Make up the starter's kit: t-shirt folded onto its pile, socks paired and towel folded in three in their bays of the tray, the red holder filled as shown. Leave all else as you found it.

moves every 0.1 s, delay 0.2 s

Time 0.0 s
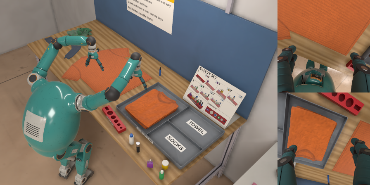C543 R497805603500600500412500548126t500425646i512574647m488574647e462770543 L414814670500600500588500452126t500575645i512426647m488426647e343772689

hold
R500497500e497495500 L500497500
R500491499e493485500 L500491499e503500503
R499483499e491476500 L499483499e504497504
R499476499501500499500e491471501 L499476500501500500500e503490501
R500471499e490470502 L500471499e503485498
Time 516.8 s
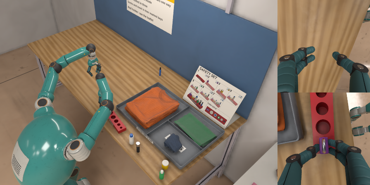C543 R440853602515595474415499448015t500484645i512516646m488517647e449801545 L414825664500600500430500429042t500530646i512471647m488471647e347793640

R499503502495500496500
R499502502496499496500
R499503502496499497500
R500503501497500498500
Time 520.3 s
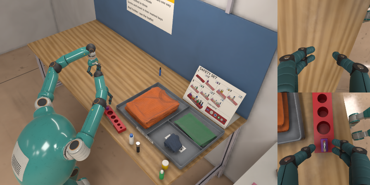C543 R440850603520592467415500447040t500471646i512528647m488528647e438801549 L414825664500600500430500429042t500530646i512471647m488471647e347792640

R515480480509501506500t500498500i500502500m500502500
R522484473509502506500
R527486467509502506500t500498500i500502500m500502500
R530488463509501506500
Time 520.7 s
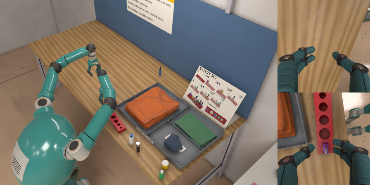C543 R445840596512597481414500448044t500469646i512530647m488530647e456789537 L414825664500600500430500429042t500530646i512471647m488471647e347793640

R532491461508501506500t500498500i500502500m500502500
R532494461507502505500i500502500
R530496463507502505500t500498500m500502500
R529498466t500499500
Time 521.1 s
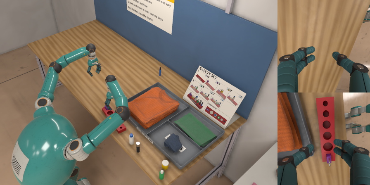C543 R459836580503600495413500450048t500467646i512532647m488532647e477785515 L414825664500600500430500429042t500530646i512471647m488471647e347793640

R528500467501501501500
R527500468e511501464
R527500468499502500500t500499500i500501500e508499465
R528500467499502500500
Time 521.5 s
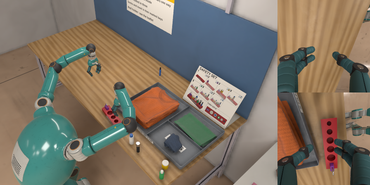C543 R471835565500600501412500452050t500466645i512533647m488533647e488787494 L414825664500600500430500429042t500530646i512471647m488471647e347793640

R529500467499502500500
R528500467
R528500467500501499500t500499500i500501500m500501500
R528501466500502499500
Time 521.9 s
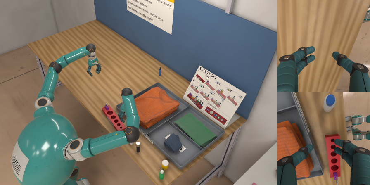C543 R484835550499600500411499454051t500465645i512533647m488533647e491787478 L414825664500600500430500429042t500530646i512471647m488471647e347792640

R528500466500502500500
R529500467500502500500
R529500467i500501500m500501500
R528500467499501500500e494500473
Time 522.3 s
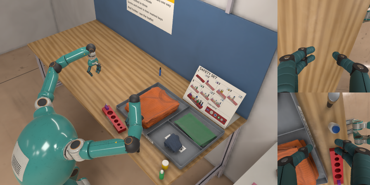C543 R496835535500600500410500457052t500465645i512534647m488534647e491790463 L414825664500600500430500429042t500530646i512471647m488471647e347793640

R528501467499502500500
R528500468500502499500
R528500468500502499500t500499500i500501500m500501500
R527500468
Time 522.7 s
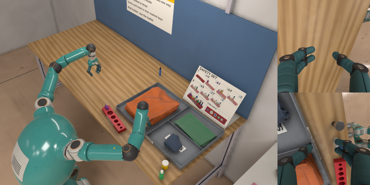C543 R508836520499600500409499459053t500465645i512535647m488534647e489791451 L414825664500600500430500429042t500530646i512471647m488471647e347793640

R527501468500502500500
R527501468
R527501468499502499500t500499500i500501500m500501500
R526501469
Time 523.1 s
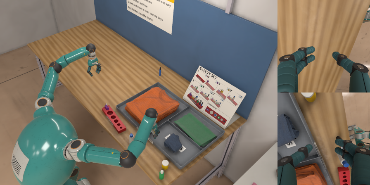C543 R520836506499600500408499461054t500464645i512535647m488535647e487792442 L414825664500600500430500429042t500530646i512471647m488471647e347793640

R526502470500501499500
R526506470500501500500
R525512470500502500500
R522518473
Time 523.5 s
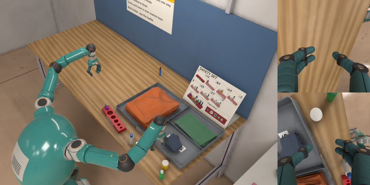C543 R532837492500600500407500463055t500463645i512536647m488536647e485794437 L414825664500600500430500429042t500530646i512471647m488471647e347793640

R519520477499501499500
R515516483
R510510488
R505505494
